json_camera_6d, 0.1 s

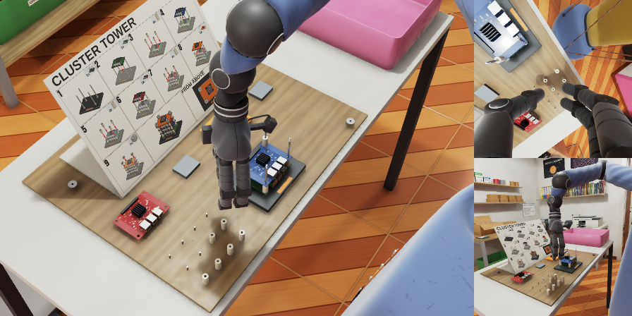R -18 62 1165, -4 78 62, 23 61 -75, 30, tips 0 -27 176, 15 25 178, -15 25 178. Camera 1088, 0 -62 -78
{"arm": {"position": [-0.018, 0.062, 1.165], "rotation": [0.972, -0.114, 0.205, 0.231, 0.614, -0.755], "gripper": 0.030, "thumb": [0.000, -0.027, 0.176], "index": [0.015, 0.025, 0.178], "middle": [-0.015, 0.025, 0.178]}}

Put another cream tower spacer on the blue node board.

{"arm": {"position": [-0.036, 0.114, 1.159], "rotation": [0.971, -0.108, 0.212, 0.233, 0.614, -0.754], "gripper": 0.030, "thumb": [0.000, -0.026, 0.176], "index": [0.015, 0.026, 0.178], "middle": [-0.015, 0.025, 0.178]}}
